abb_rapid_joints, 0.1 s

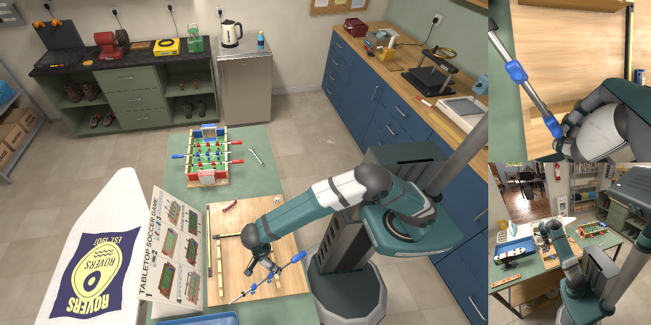R joints 83 41 83 71 54, 155 -488 141, 42 61 -68, -61 -36 -70, 5, tips 16 35 124, 21 52 125, 4 57 125. Torso joints 680. Base. Camera 458 -587 1053, -68 3 -74, 9 100 -4
MoveAbsJ [83.2,41.1,83.2,71.3,54.2], vmax, fine, tool0;
g_MoveTo 4.6;
Set_thumb [15.8,35.3,123.5];
Set_index [20.7,52.4,124.9];
Set_middle [4.2,57.5,124.7];
Set_torso [679.6];
Set_base [0.0,0.0,0.0];

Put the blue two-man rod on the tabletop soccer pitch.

MoveAbsJ [81.3,38.0,86.2,68.6,43.3], vmax, fine, tool0;
g_MoveTo 0.0;
Set_thumb [16.9,50.1,117.9];
Set_index [20.1,42.6,120.2];
Set_middle [4.5,52.9,122.6];
Set_base [0.2,0.0,0.0];
